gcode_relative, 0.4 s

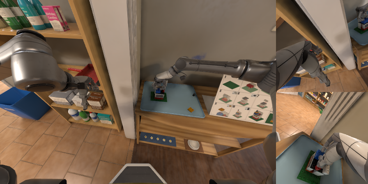R 620 -149 101, -4 3 -100, 17 99 2, 6, tips 17 35 122, 19 66 123, 7 48 71, -11 45 63. L 432 225 230, 0 0 -100, -100 0 0, 104, tips 9 10 133, 25 -112 135, 6 -113 135, -11 -113 131. Base. Camera 136 0 563, 70 0 -71, 0 -100 0

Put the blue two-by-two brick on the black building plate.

T1 G91 G1 X-0.3 Y-0.9 Z-6.0 A0.0 B0.0 C0.0 S0.0
T1 M100 (thumb) -0.1 2.5 -0.5
T1 M100 (index) -0.5 -1.9 0.0
T1 M100 (middle) 0.0 -0.1 0.0
T1 M100 (ring) 0.0 1.0 -0.9
T2 G91 G1 X-0.4 Y-0.1 Z0.2
